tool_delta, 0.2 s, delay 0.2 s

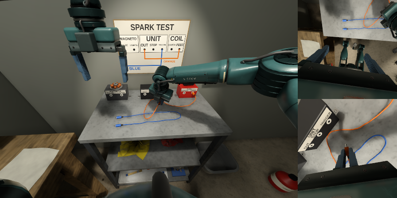R 65 354 448, 7 93 37, 86 13 -49, 11. L -130 124 280, 0 100 0, 100 0 -9, 110. Camera 417, 0 60 80, 100 0 0

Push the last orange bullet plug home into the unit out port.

R494454505515495468489 L500500500
